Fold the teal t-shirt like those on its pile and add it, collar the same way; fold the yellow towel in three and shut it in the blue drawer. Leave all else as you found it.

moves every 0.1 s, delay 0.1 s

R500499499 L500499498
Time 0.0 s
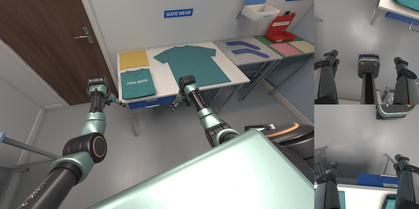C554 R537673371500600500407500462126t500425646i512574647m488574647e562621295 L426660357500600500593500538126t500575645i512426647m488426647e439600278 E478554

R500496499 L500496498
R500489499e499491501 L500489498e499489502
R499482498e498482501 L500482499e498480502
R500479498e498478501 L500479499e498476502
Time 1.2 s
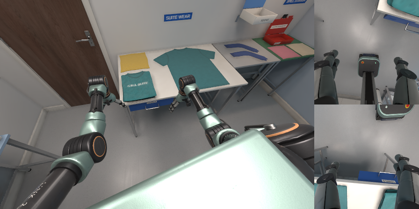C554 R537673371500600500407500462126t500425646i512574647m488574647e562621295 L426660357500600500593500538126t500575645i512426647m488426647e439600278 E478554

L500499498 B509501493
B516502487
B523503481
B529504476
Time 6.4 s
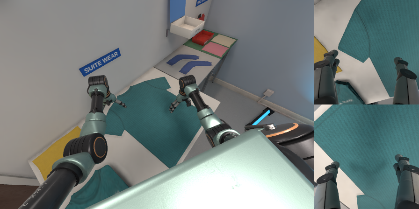C554 R537673371500600500407500462126t500425646i512574647m488574647e562621296 L426660357500600500593500538126t500575645i512426647m488426647e439600279 E478554

hold
hold
hold
hold
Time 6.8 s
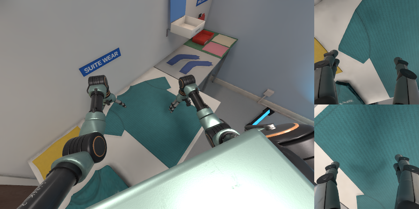C554 R537673371500600500407500462126t500425646i512574647m488574647e562621295 L427660356500600499593500538126t500575645i512426647m488426647e440600277 E478554

hold
R499499495500499500500t500502500i500499500m500499500 L499501498500499500500t500498500i500501500m500501500
R498499491501498501500t500507503i500495502m500495502 L498503497t500493503i500506502m500506502
R498499487501498502500t500503500i500497500m500497500 L498503496500498500500t500497500i500503500m500503500
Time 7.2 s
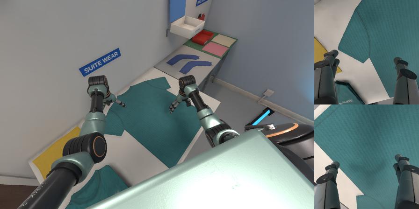C554 R537673370500600500408500461126t500426646i512573647m488573647e562621295 L426661356500600499592500539126t500574646i512427647m488427647e439600278 E478554

R498499485501498502500t500506502i500495502m500495502 L498503495500498500500t500494502i500505502m500505502
R498499483501497502500t500516503i500488503m500488503 L498504495500497500500t500484503i500512503m500512503
R498500481502496502500t500502499i500498499m500498499 L498506495500497500500t500498499i500503499m500503499
R497500480502496502500 L498507495500497500500i500500498m500500498
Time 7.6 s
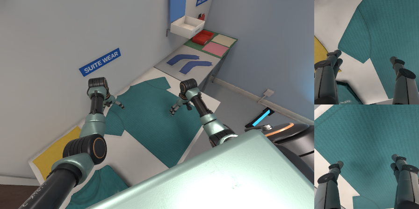C554 R536673363496600502410498457107t500439649i512563649m488563649e567624287 L426663355500600499591501542107t500561649i512437649m488437649e439601277 E478554

R496501479502496503500t500495496i500503497m500503497 L497507494501497500500t500505496i500497497m500497497
R496501478502496503500t500500498i500499498m500499498 L497507494501496500500t500500499i500501499m500501499
R497501475502495503500t500503499i500497499m500497499 L497507494500496500500t500496499i500504499m500504499
R497502474502495503500t500505500i500495500m500495500 L498508493500496500500t500494500i500505500m500505500
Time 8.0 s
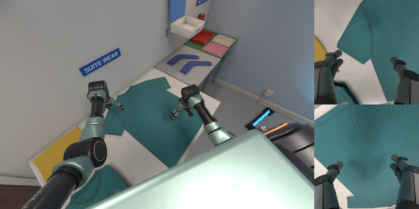C554 R535674355493600505412496452113t500435645i512565647m488565647e570625281 L425666353500600500588500547113t500566646i512435647m488435647e439603275 E478554

R496503473502495503500i500495500m500495500 L498508493500496500500i500505500m500505500
R496502473502495503500t500503500i500494500m500494500 L497508494500496500500i500505500m500505500
R495503473502494503500t500502500i500495500m500495500 L497509494500496500500i500505500m500505500
R495504471502494503500t500502500i500495500m500495500 L497510493500495500500t500498500i500505500m500505500
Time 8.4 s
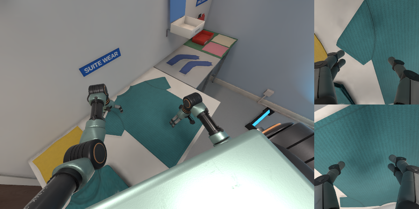C554 R533676344488599507417494445102t500439645i512559646m488559646e575626270 L424670351500600499585501552102t500560646i512442647m488442647e439605274 E478554

R495504470502494504500t500506500i500494500m500494500 L497509493500495500500t500497500i500505500m500505500
R495504470502494504500t500503500 L497509493500495500500t500497500i500505500m500505500
R495504471502495504500t500507500i500494500m500494500 L497509493500495501500t500493500i500505500m500505500
R495505470502495504500t500502500 L497510493500496501500t500496500i500504500m500504500
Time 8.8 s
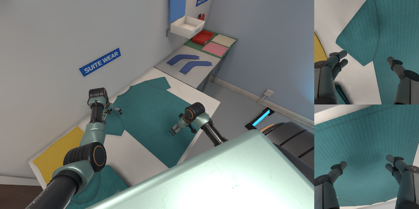C554 R531678332482598509422491438092t500444645i512553646m488553646e579625258 L423675349500600499581501558093t500557646i512447646m488447646e438607272 E478554

R495505470502494504500t500506500i500495500m500495500 L496510493500496500500t500493500i500505500m500505500
R494505470503495503500t500502500 L496510493500495500500t500498500i500504500m500504500
R494505471503496503500t500503500i500495500m500495500 L497509494501495500500t500494500i500505500m500505500
R494506471503497504500t500503500 L498509494501496500500t500495500i500506500m500506500
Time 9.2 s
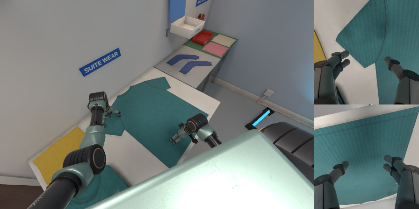C554 R528681318475596511428490431082t500448646i512547646m488547646e582622242 L421680346499600499577501564081t500551646i512453646m488453646e437609270 E478554

R494507471503497504500t500504500i500495500m500495500 L497509494500496500500t500485500i500513500m500513500
R494507472503497503500t500504500i500496500m500496500 L497508494500495500500t500498500i500504500m500504500
R495508472503497503500t500508500i500495500m500495500 L497508494500495500500t500499500i500503500m500503500
R495508473503498503500i500494500m500494500 L497509494500496500500t500500499i500501500m500501500
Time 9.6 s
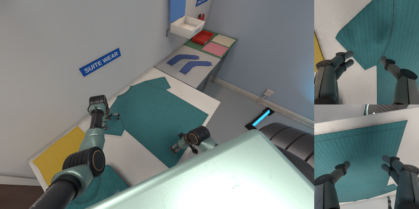C554 R525684308471595514432490428073t500452645i512543646m488543646e580619231 L420684345499600499572501569065t500543646i512461646m488461646e437610269 E478554

R495508475503498503500t500515499i500487499m500487499 L497508494500496500500t500492499i500506500m500506500
R494508476502498503500t500503500i500496500m500496500 L498507494500496500500t500497500i500503500m500503500
R495508477502498503500t500505500i500497500m500497500 L498507495500497500500t500495500i500504500m500504500
R495508479502498502500t500505499i500496500m500496500 L498507495500497500500t500496500i500503500m500503500
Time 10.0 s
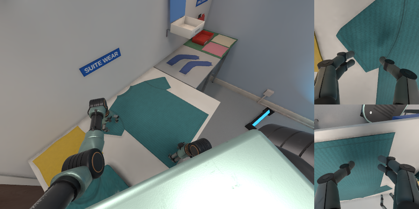C554 R523688296466592517435489425055t500462645i512534646m488534646e576613217 L419688343499600499568502573058t500539645i512464647m488464647e436611268 E478554

R496507480502498502500t500512498i500491499m500491499 L499506496500497500500t500487498i500510499m500510499
R496506482502498502500t500502500i500499500m500499500 L499505496500497500500t500495500i500503500m500503500
R496506484502498502500t500510499i500492499m500492499 L499504496t500492499i500507499m500507499
R497505486t500500501i500500501m500500501 L499503497500498501500t500500501i500501500m500501500
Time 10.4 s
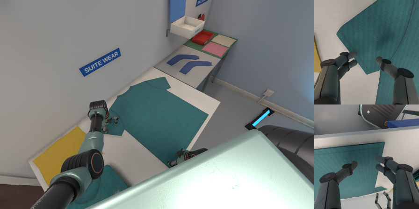C554 R521691289462591519437490423042t500470645i512529646m488529646e572609209 L418691341499600498565502576043t500530645i512470646m488470646e436612267 E478554

R498503489501499501500t500507499i500494500m500494500 L499502498t500493499i500506499m500506499
R499502494t500497501i500502501m500502501 L499501498501499500500t500501501i500499501m500499501
hold
L500499499500500500500
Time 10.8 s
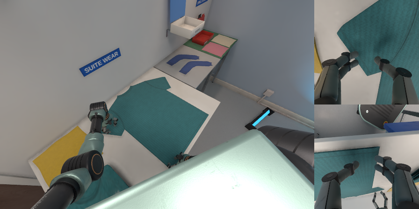C554 R520692286462590519438490422036t500473645i512527646m488527646e570608207 L418692341499600499564502577038t500527645i512473646m488473646e436612267 E478554

R500499499 Li500499500m500499500
hold
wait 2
R500499498 L500498499
L500498498
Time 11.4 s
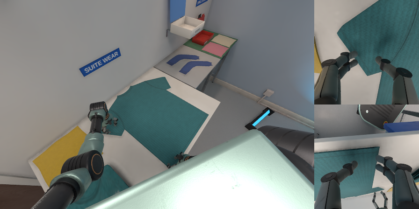C554 R520692286462590519438490422041t500470645i512529647m488529647e570608207 L418692341499600499564502577041t500530645i512471647m488471647e436612267 E478554

hold
R500499499
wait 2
R500501500 L500501500
R500504500 L501504500
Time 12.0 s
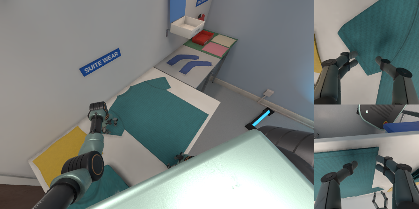C554 R520692286462590519438490422041t500470645i512529647m488529647e570608207 L418692340499600499564502577041t500530645i512471647m488471647e436612266 E478554

R500506500 L501507500501500499500
R500507500 L500508501
R500507501 L500507500
R500506501 L500505500
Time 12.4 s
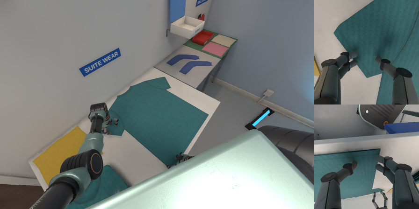C554 R520695286461590519438490422041t500470645i512529647m488529647e570609208 L418695341500600499564501577041t500530645i512471647m488471647e434611268 E478554

L500503499
hold
hold
hold
R500500499t500499500 L500501499
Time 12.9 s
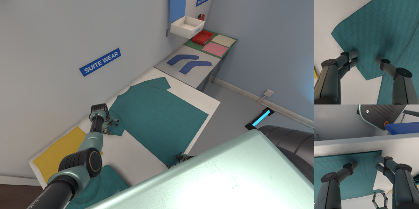C554 R520696287462590519438490422041t500470645i512529647m488529647e570609209 L418696341500600499564501577041t500530645i512471647m488471647e434610268 E478554

R499501499 L500502499
R499502499 L500502500
R499502500 L500502499
Rt500499501 Lt500501500
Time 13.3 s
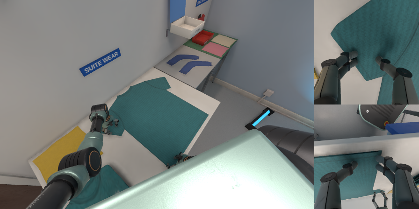C554 R520696287461590519438490422041t500470645i512529647m488529647e569610209 L418697342500600499564501577041t500530645i512471646m488471646e433610269 E478554

L500503499
hold
Li500499501m500499501
Rt500498501
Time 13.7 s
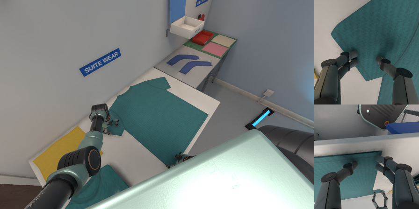C554 R519696287462590520438491422041t500471645i512529647m488529647e569610209 L418697342499600499564501577042t500530645i512471646m488471646e433609270 E478554

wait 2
R500502499499500501500t500503499i500497499m500497499 L501503499t500496500i500503500m500503500
R500502500t500510497i500492498m500492498 L501502500t500487497i500510498m500509498
R501503501t500520494i500485496m500485496 L502502500t500477492i500518495m500518495
R501502501t500529488i500478493m500478493 L502502501t500469486i500525491m500525491
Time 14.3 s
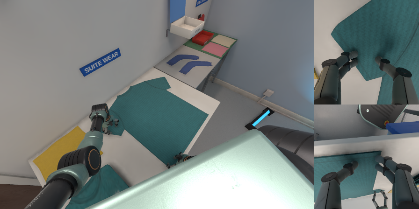C554 R520697287461590520438490422035t500474644i512526646m488526646e569610209 L418697342499600499564501577036t500526645i512474646m488474646e433609270 E478554

R502501501499500501500t500527487i500477492m500478492 L502502501t500476489i500521493m500521493
R502500501499500501500t500516494i500484496m500485496 L502500501t500490497i500511498m500511498
R502500501t500505501i500493500m500493500 L502500500t500498501i500503500m500504500
R501501501t500499503i500497501m500499502 L502501500t500506505i500495503m500497503
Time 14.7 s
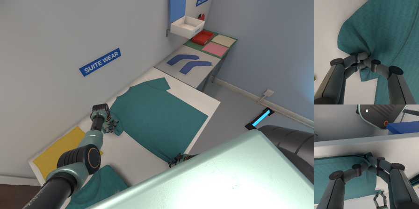C554 R520697288460590518438489422000t500497636i512509641m488507641e572610211 L419698342500600499564501577000t500502636i512494640m488493641e433608271 E478554

R501502502499500501500t500496503i500498500m500503502 L502503501t500514507i500489505m500491504
Rt500491505i500502502m500507503 L502503501t500516507i500488505m500489504
R501502503t500488506i500505503m500509504 L502503501t500513506i500490505m500491505
R502502502t500488505i500507504m500509504 L502504500t500510505i500491504m500492504
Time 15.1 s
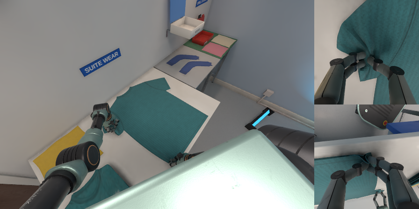C554 R521697289459590517438487423000t500494640i512510643m488507643e573611213 L420698344500600500564500577006t500511642i512489644m488489644e433606274 E478554

R501503502500499500500t500496502i500505503m500503502 L501504499t500501501i500499501m500499501
R501503502499499500500t500505499i500500501m500497499 L501505499t500486494i500511496m500510496
R501503502499500500500t500514494i500492498m500489496 L501504499t500474486i500521491m500520491
R501503502t500523487i500483493m500481491 L502503500t500473484i500521490m500521490
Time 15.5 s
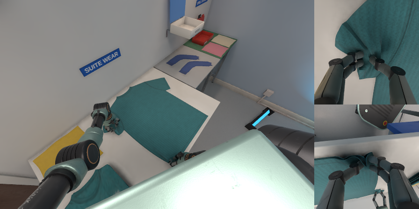C554 R521697290459590516439486422008t500487644i512513644m488513646e575612215 L420697345500600500564500577008t500513643i512488645m488487645e432605275 E478554

R502503502500500501500t500524485i500478491m500480490 L502500501t500481489i500516493m500517493
R503502502t500519489 L502500501
L502501500i500513494
R501503500i500480491m500487493 L502502499t500484490i500514493m500517492
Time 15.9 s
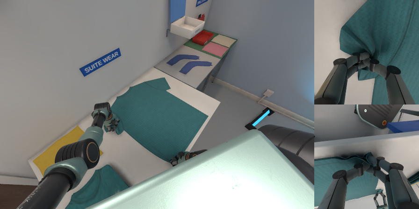C554 R522697290458589516439484423000t500499639i512511644m488503642e577612216 L421698345500600499564501577000t500501639i512498642m488495643e432603275 E478554

Rt500517489i500479491m500486493 Lt500483490
hold
R501502500 L501503499m500518491
Lt500483489i500515492
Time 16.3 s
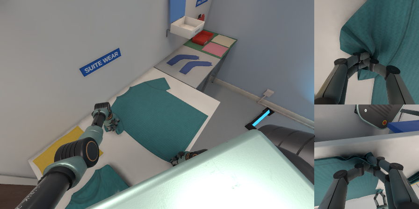C554 R522697291458589516439484423000t500499640i512511644m488502642e577612216 L421698345500600500564501577000t500500639i512498642m488495643e432603276 E478554

R500503500t500518488i500478490 L501502499t500482489
Rm500486492
Lt500482488m500519491
Lt500482488i500516492
R501502500 Lm500519490
Lm500519490
Lt500481487i500517491
hold
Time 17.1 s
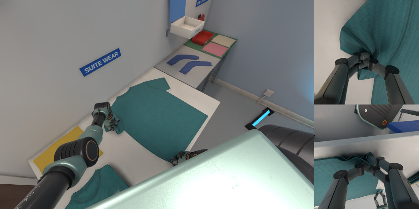C554 R522697291458589516439484423000t500499640i512510644m488502642e577612216 L421698345500600499564501577000t500500640i512498643m488495644e432603276 E478554

Lm500519490
R500501500499499500500 L501501499501500499500
R501499500497499500500 L501498499503500498500
R502496501496499501500 L501494498504500497500m500519490
R502493502495498503500t500517490i500480491m500487494 L501489498505500496500m500519489
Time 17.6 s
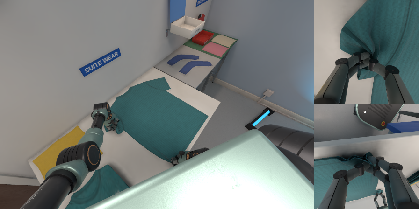C554 R522697290457590513439482423000t500499640i512510644m488502642e578612217 L421697345502600502564497577000t500500640i512499643m488496644e433606273 E478554

R502492502494498503500t500512494i500485494m500491497 L501486499506500495500t500480487m500519489
R502491503492497503500t500507497i500489496m500495498 L501484499507500495500i500516491
R503491504491497503500t500505498i500491497m500497499 L501483500507500494500m500514493
R504492505491497504500i500490496m500496498 L502484501507500493500m500511494
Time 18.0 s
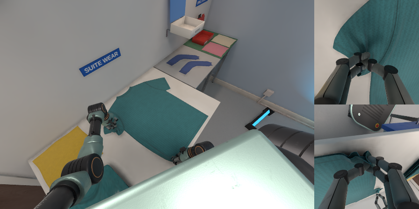C554 R523693292453588502443471423000t500498641i512510645m488503644e585613224 L422691345509599511563486576000t500497639i512500643m488504640e435614264 E478554

R503493505491497504500m500495498 L503483502508500493500
R503494504492498503500t500506497 L503487501507500495500t500482488m500511494
R502497501495499502500 L501493500
Li500517490
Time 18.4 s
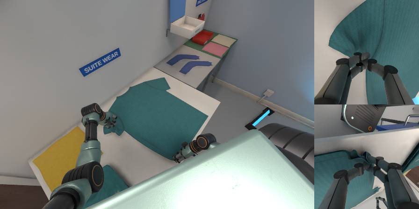C554 R525690293449585489448459425000t500498641i512510646m488504644e592614234 L423685346517596521561473574000t500497640i512500643m488504641e436618258 E478554

Lt500482487i500518490m500512493
Lt500484490i500515492m500510495
L500499499t500490493i500511495m500505497
R500499499 Lt500495497i500506498m500501500
Lt500501500i500502500m500497502
Lt500506503i500497502m500492505
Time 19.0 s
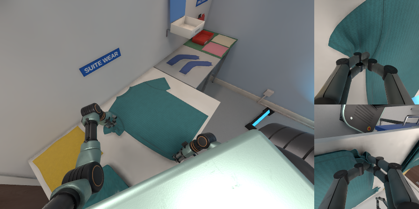C554 R525691293449585489448458426000t500498641i512510646m488504644e592614235 L423685346517596521561473574000t500498641i512499645m488503642e436618258 E478554

Lt500508503i500496502m500492504
Lm500492504
Lt500507502m500492503
Li500497501
Lt500507502m500491503
Lt500507502m500491504
Lt500508502m500490504
Lt500507502i500496502
Lt500512504i500489505m500483507
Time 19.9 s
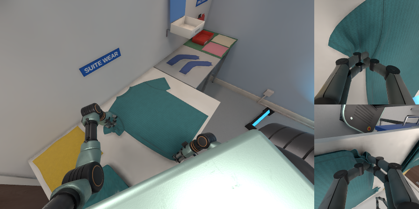C554 R525691293449585489448459426000t500498641i512510646m488504644e592614235 L423685346517596521561473574000t500501640i512497645m488502643e436618258 E478554

Lt500533511i500470509m500463512
Lt500555511i500449506m500438511
Lt500560503i500448501m500436499
Lt500544496i500456494
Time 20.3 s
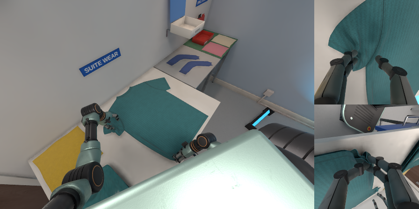C554 R525691293449585489448459426000t500498641i512510646m488504644e592614235 L423685346517596521561473574064t500540652i512460655m488457656e436618258 E478554

Lt500526494m500477492
Lt500513496i500487495m500489495
Lt500507497i500491496m500491496
Lt500499499i500500498m500497497
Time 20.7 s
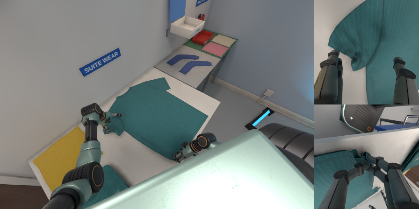C554 R525691293449585489448459426000t500498641i512510646m488504644e592614235 L423685346517596521561473574126t500576646i512427649m488429650e436618258 E478554

L499499499501502501500t500494502i500504501m500500499
L497499499501505501500t500498500i500502499m500499498
L497499498501508502500t500496501i500502500m500500499
L496499498502510502500t500485504i500510503m500510502
